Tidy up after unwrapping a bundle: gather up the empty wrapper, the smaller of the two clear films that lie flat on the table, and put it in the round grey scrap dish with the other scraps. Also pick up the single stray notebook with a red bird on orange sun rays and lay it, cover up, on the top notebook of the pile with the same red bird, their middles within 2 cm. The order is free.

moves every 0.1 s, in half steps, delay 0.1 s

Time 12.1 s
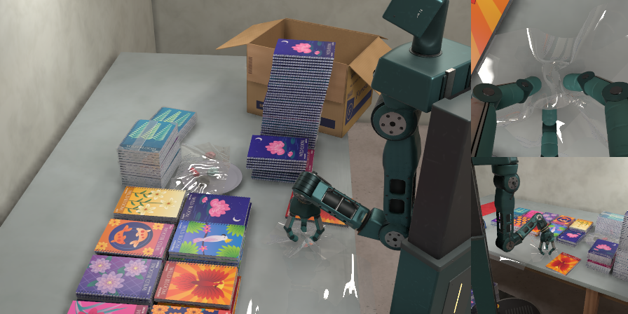C533 R550802604500600500489500401031t500481652i523513652m478513652e607763562

Rt500505500i496498500m504498500
Rt500505500i496498500m504498500
Rt500504500i496498500m504498500
Rt500504500i496498500m504498500
Rt500504500i496498500m504498500
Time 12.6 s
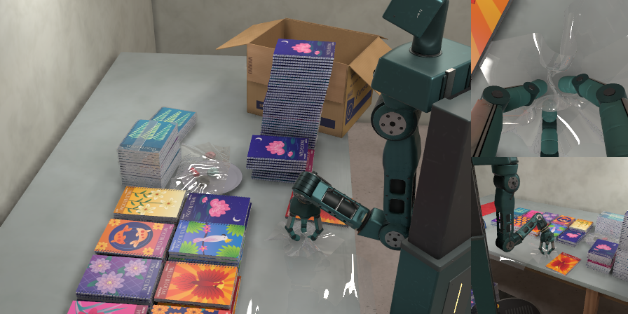C533 R550802604500600500489500401019t500488652i518510652m483510652e607763562

Rt500504500i496498500m504498500
Rt500504500i496498500m504498500
Rt500504500i496498500m504498500
Rt500504500i496498500m504498500
Rt500504500i496498500m504498500
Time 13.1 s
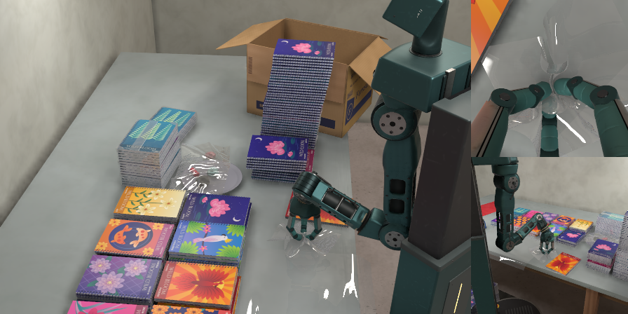C533 R550802604500600500489500401006t500494652i512507652m488507652e607763562

Rt500500499i496497500m504497500
Rt500500499i495497499m505497499
Rt500503499i497498499m503498499
Rt500516492i484491489m516491489
Rt500526484i472484477m528484477
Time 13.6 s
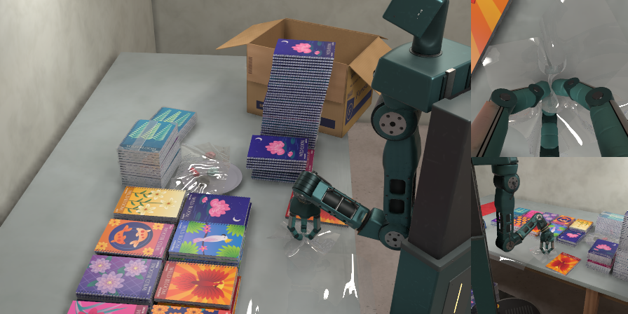C533 R550802603500600500489500401004t500493653i510506653m490506653e606763562

Rt500532477i464479467m536479467
Rm535480467
Rt500532477
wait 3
R495492491
R489476482
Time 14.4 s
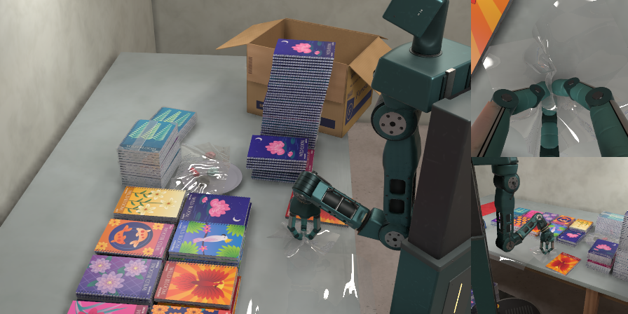C533 R550802603500600500489500401002t500494653i510506653m491505652e606763562

R478458475
R473448472499500502500
R468444474503498508500
R463442479504494515500
R458438485507492523500
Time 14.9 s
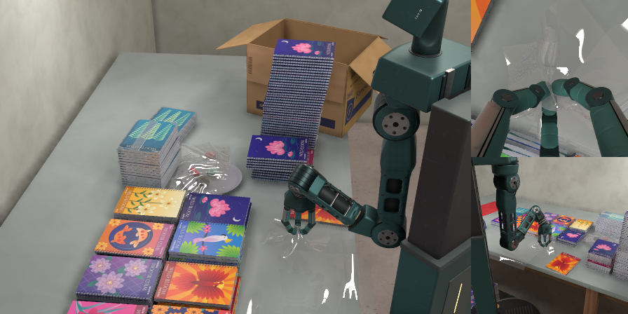C533 R544790597496600502490501401002t500494653i510506653m491505652e601763565

R454436490508492526500
R457446494510494522500
R464460497509496515500
R480478500
R493492501501498503500
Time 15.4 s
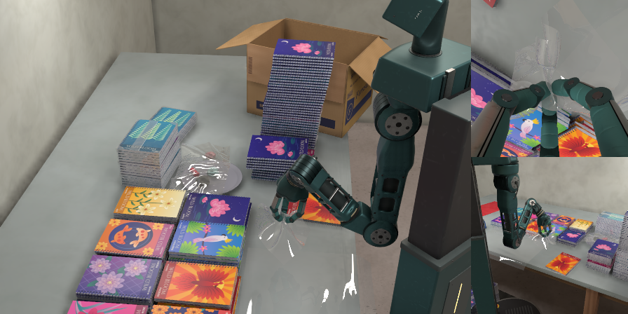C533 R534777595480598508494507400002t500494653i510506653m491505652e595764566

hold
hold
hold
hold
hold
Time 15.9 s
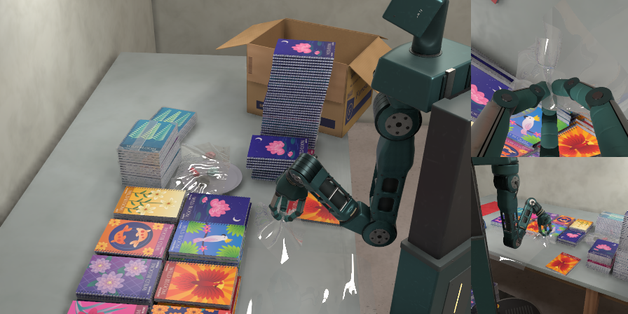C533 R533776596478597508495507400002t500494653i510506653m491505652e595764566

hold
hold
hold
hold
hold
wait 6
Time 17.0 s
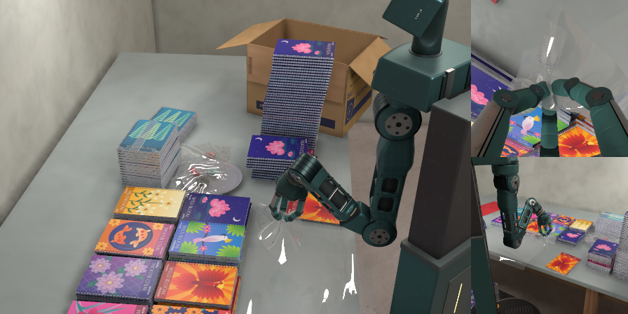C533 R533776596478597508495507400002t500494653i510506653m491505652e595764566

hold
hold
hold
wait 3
R490492517500502500500
R478484538
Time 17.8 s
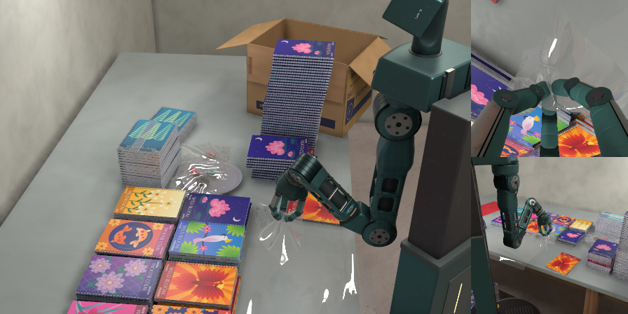C533 R533776596478597508495507400002t500494653i510506653m491505652e595764566

R464474560501504498500
R455470574502506496500
R448470586500508496500
R446474594497508492500
R445480598495510491500
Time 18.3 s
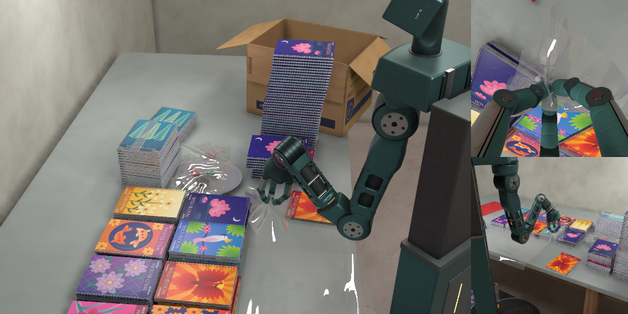C533 R524770611481598509491507401002t500494653i510506653m491505652e578761573

R443486597493510490500
R443492597495510491500
R443496597496508494500
R443498597498508495500
R442498599498508495500
